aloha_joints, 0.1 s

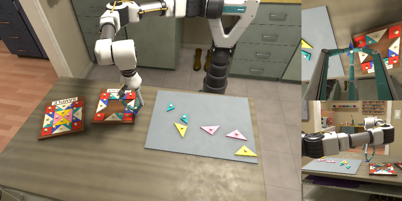R joints 106 60 -96 79 -86 94 -35, 588 -375 66, -1 0 -100, -58 -81 0, 7, tips 0 -10 198, 8 5 198, -8 5 198. Torso joints 287. Base. Camera 1143 -126 758, -65 -21 -73, -23 97 -7
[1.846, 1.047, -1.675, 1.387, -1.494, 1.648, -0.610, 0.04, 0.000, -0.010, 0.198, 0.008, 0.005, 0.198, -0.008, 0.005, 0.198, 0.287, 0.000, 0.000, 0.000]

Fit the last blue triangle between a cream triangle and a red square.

[1.847, 1.075, -1.683, 1.229, -1.516, 1.652, -0.675, 0.00, 0.000, -0.005, 0.197, 0.001, 0.001, 0.196, 0.000, 0.001, 0.195, 0.287, 0.000, 0.000, 0.000]
